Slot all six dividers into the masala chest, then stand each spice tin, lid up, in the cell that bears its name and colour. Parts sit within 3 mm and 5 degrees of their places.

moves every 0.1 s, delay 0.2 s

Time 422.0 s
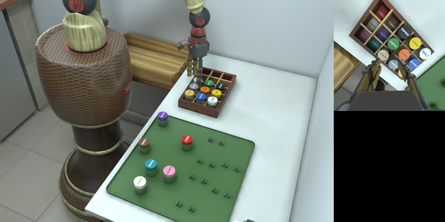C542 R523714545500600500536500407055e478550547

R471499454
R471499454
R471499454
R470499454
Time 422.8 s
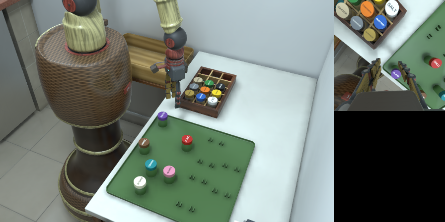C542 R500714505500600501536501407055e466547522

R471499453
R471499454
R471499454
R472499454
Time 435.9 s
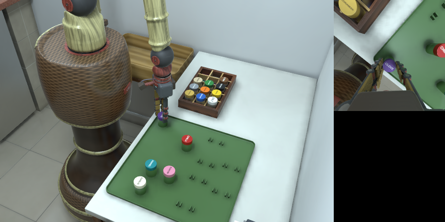C542 R490726497500600500536500407039e467555511

R500470501
R502461503
R508458511
R517462520
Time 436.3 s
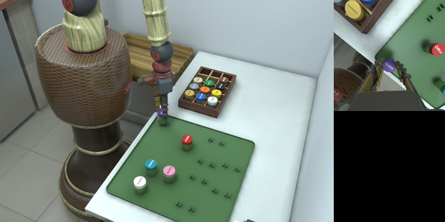C542 R490719497500600500536500407039e463550514

R527476530
R534490537
R536497540
R536498540
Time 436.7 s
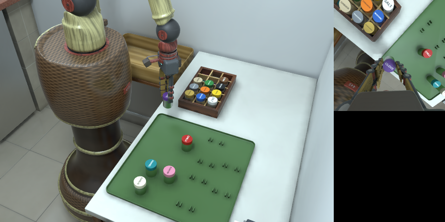C542 R497704505500600499536499407039e457540525

R534499540
R534499540
R535498540
R536498539
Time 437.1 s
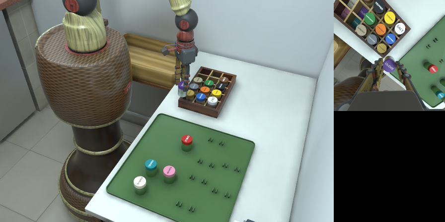C542 R512704522499600499536499407039e465542534

R535499539
R535499540
R535499540
R534499539
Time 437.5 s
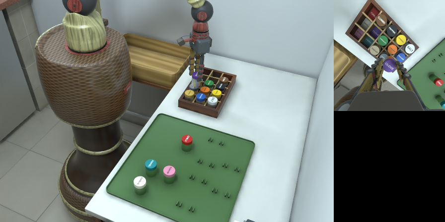C542 R527704539499600499536499407039e473545544

R530502535
R526505529
R516508518
R507508508
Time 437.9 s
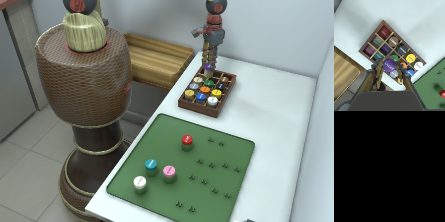C542 R542704556499600499536499407039e480550552

R501504502
hold
hold
hold
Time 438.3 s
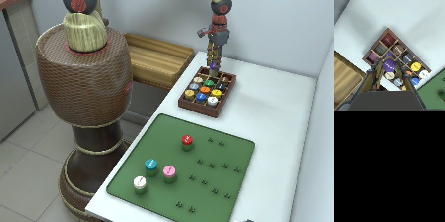C542 R547708561500600500536500407039e484553555

R499506500
R499513500
R499519499
R500521499
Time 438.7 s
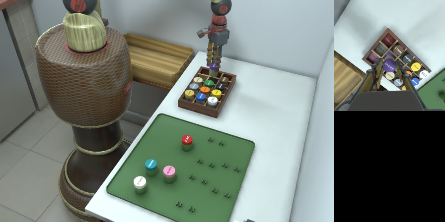C542 R546709561500600500536500407039e485554555

R499522499
R499519500
R498513500
R498507500
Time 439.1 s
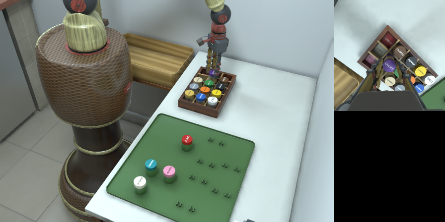C542 R547719561499600500536500407039e490561555

R499503499
R499502499500500500516
Re507501500
hold
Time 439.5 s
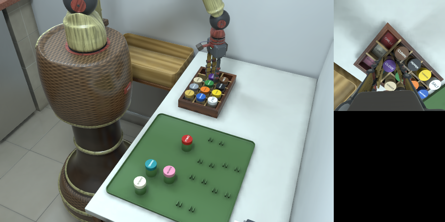C542 R547724561500600500536500407039e492564556

hold
hold
hold
hold
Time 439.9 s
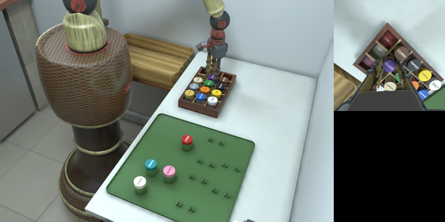C542 R547724561500600500536500407041e493564556

hold
hold
hold
R498491500
R498483499
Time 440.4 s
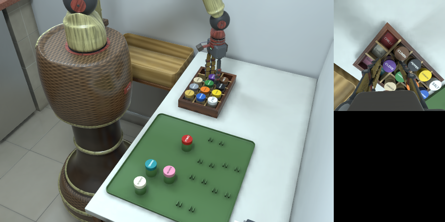C542 R547724561500600500536500407055e493564556

R495475492
R490474483
R483483470
R477494458
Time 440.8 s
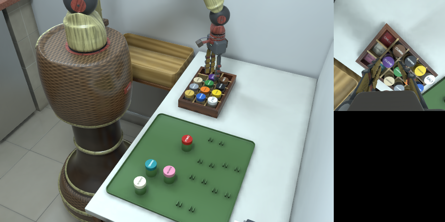C542 R545717559500600500536500407055e490559555

R474499453500500500500
R475498453
R474498453
R474499453
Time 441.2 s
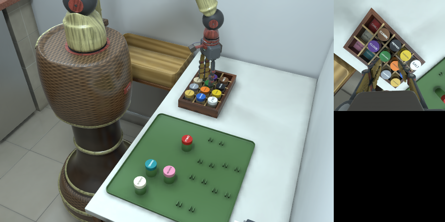C542 R536714541500600501536501407055e484554545

R474499453
R474499453
R474499453
R474498453
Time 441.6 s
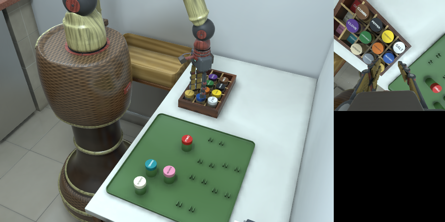C542 R526714521500600501536501407055e479552533

R473499453
R474499453
R475499453
R475498452
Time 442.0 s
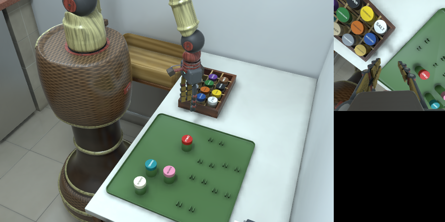C542 R515714500500600501536501407055e473551521

R474498452
R474498452
R474499453
R474499453
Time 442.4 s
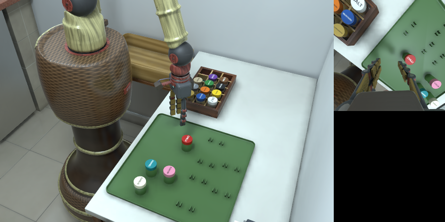C542 R505714480501600501536501407055e466551509

R475499453
R475499453
R474499454
R474499454
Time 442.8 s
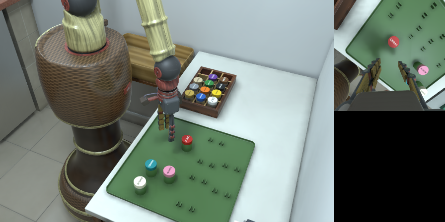C542 R494714459501600501536501407055e460552497

R477500455
R479504461
R485509473
R491511485
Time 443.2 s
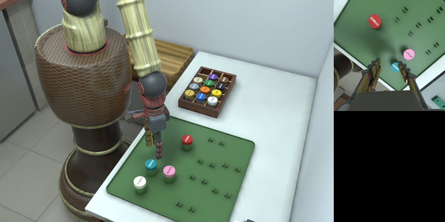C542 R484715439501600501536501407055e453556486

R497506495
hold
R500498501
hold
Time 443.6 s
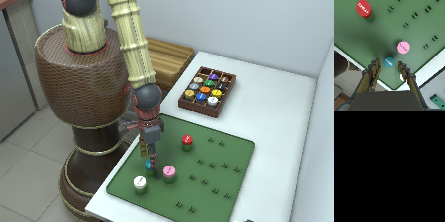C542 R481719433500600501536501407055e451560480

hold
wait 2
R500498502
hold
hold
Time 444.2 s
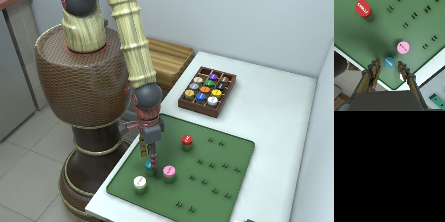C542 R481719433500600500536500407055e452560481

hold
R500507502
R500516502500500500481
R500517502
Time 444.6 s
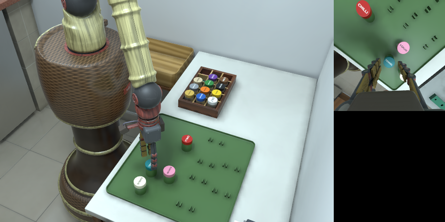C542 R481719433500600500536500407055e452560481

R500510501
R499504502
R499500501499500500500
R500498501
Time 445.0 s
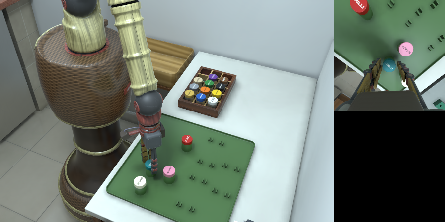C542 R481726434500600501536501407047e454565478

hold
hold
R499498501500500500496
R499498501
hold
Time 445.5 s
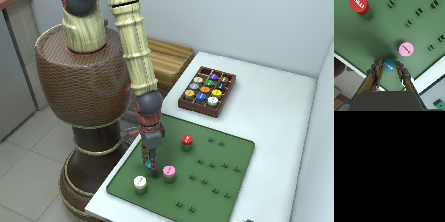C542 R481726434500600500536500407039e454565478

R500494501
R500486501
R500473502
R500461503
R503456511
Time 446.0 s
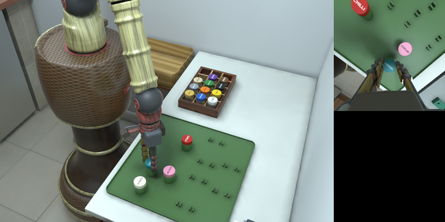C542 R481722434500600500536500407039e453563479

R510460526
R516472539
R520487548
R521497552
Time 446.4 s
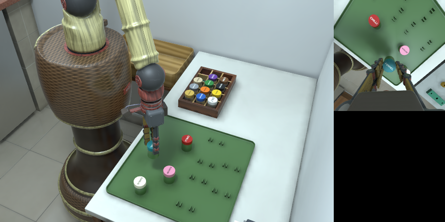C542 R484706441500600499536499407039e450551489

R522499553
R521499553
R521499553
R521499553
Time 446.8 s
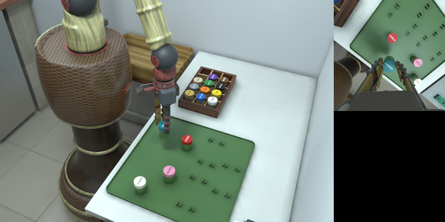C542 R493704463499600499536500407039e454546502

R521498553
R522499553
R522499554
R521499553
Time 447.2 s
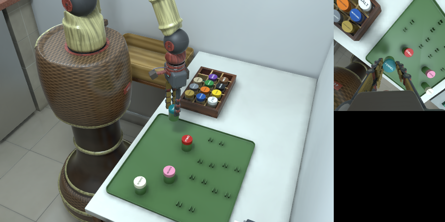C542 R502704486499600499536499407039e459543514

R521499553
R521499552
R521499552
R521499552
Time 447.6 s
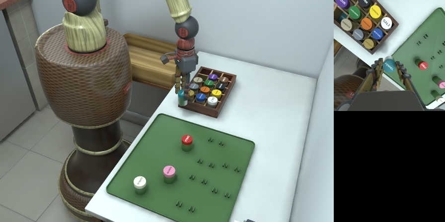C542 R511704509499600499536499407039e464543526

R522498552
R521498552502500499500
R521499552
R521499552
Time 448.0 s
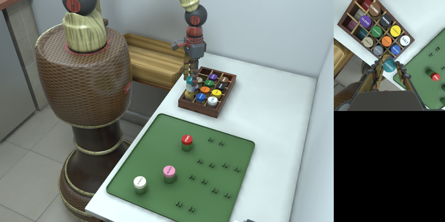C542 R520704531499600499536499407039e469543538

R522499552
R520501549
R518503544
R513506533
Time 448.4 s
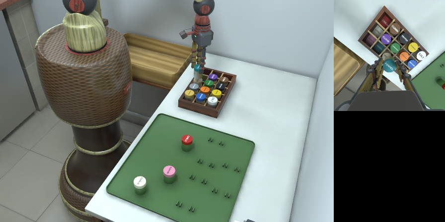C542 R529704554500600499536499407039e473545550

R507508518
R503507507
hold
hold
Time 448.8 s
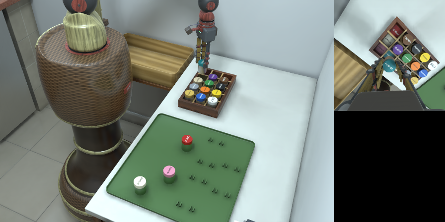C542 R534708566500600500536500407039e478549558

hold
hold
hold
R499499499
hold
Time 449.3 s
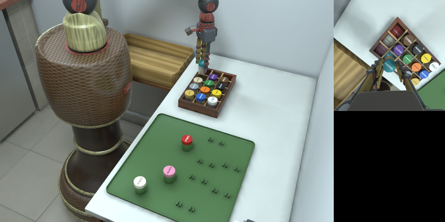C542 R534708567500600500536500407039e478550558

hold
hold
R499504500
R499512500
R499519499
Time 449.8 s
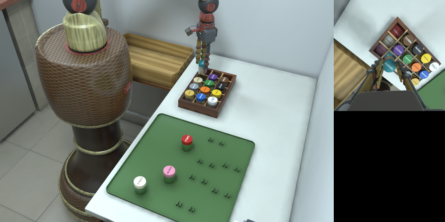C542 R534708566500600500536500407039e479550558

R499522499
R498522499
R499519500
R499513500
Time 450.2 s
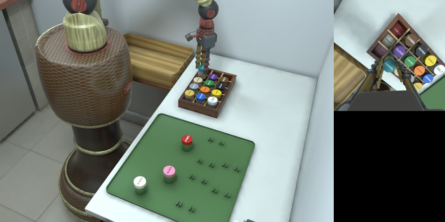C542 R535716566500600500536500407039e483555559

R498508499
R498503499
R499501500500500500516
hold
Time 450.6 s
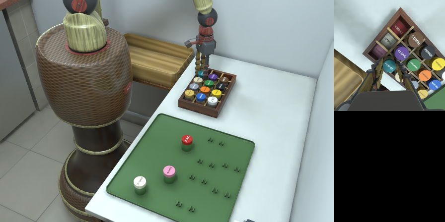C542 R535724566500600500536500407039e487560559

hold
hold
R499499499
hold
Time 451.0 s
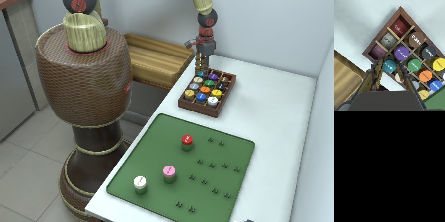C542 R535724566500600500536500407044e488561559

hold
hold
R499490500
R498482498
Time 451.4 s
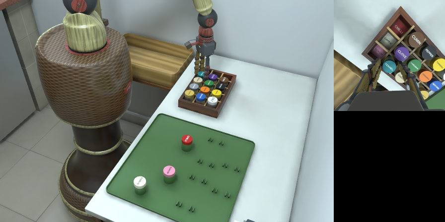C542 R535724566500600500536500407055e488561559

R496475489
R493474478
R492482463
R489493450
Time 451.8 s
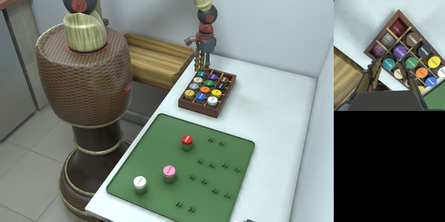C542 R534718565500600500536500407055e484556558

R487499444
R487499444
R487499445
R486499446
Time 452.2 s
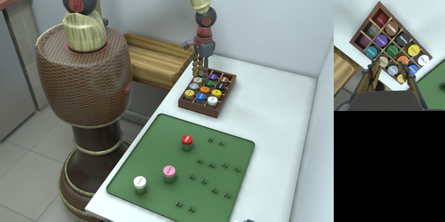C542 R530714545500600501536501407055e480552546

R486499445
R486499444
R486499444
R487499445
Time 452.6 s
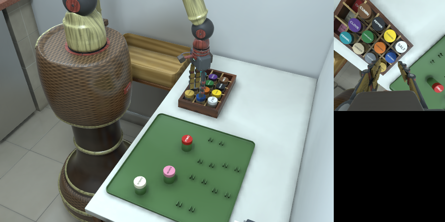C542 R525714522500600501536501407055e478552532

R487499445
R487499444
R486499444
R487499445
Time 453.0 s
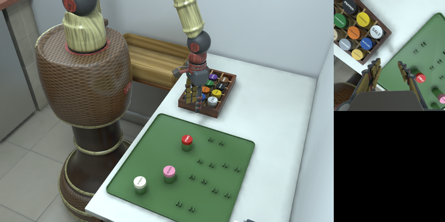C542 R521714498500600501536501407055e474553518

R487501447
R489504451
R492509466
R495511481
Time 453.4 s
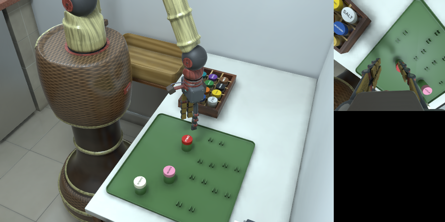C542 R516714474500600501536501407055e471555505

R498508493
R499502499
hold
hold
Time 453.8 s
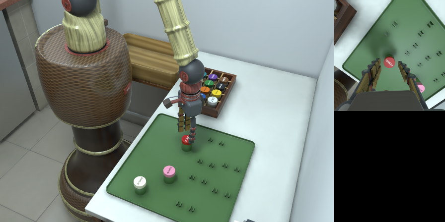C542 R513719464500600501536501407055e471560498

hold
hold
hold
hold
hold
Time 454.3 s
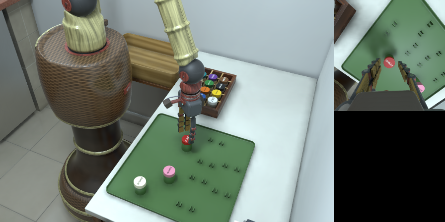C542 R514719464500600500536500407055e471560499

R499507501
R499515501500500500481
R499516501
R500511501
R499505501
